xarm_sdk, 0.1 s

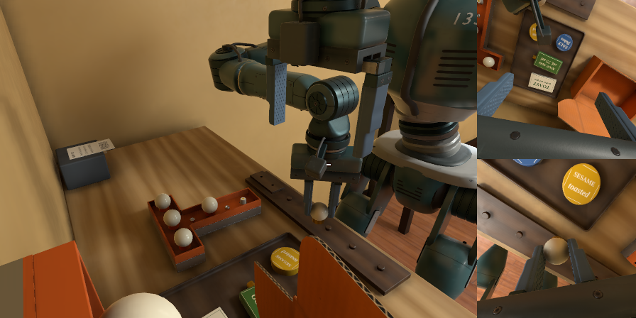R 382 -11 87, 1 -1 -100, 64 -77 1, 31. L 509 62 307, 0 0 -100, 0 100 0, 110. Base. Camera 784 272 452, -54 -70 -48, -78 63 -4
right.set_servo_cartesian([382.1, -11.2, 86.8, 179.4, -0.1, 40.0])
right.set_gripper_position(237)
left.set_servo_cartesian([509.3, 62.1, 307.3, -179.9, 0.0, -179.9])
left.set_gripper_position(850)
base.move(0.0, 0.0, 0.0)

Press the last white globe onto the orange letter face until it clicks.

right.set_servo_cartesian([394.1, -62.0, 92.8, 179.3, 0.1, 40.0])
right.set_gripper_position(0)
left.set_servo_cartesian([509.3, 62.2, 307.3, -180.0, 0.0, -179.9])
base.move(0.1, 0.0, 0.0)
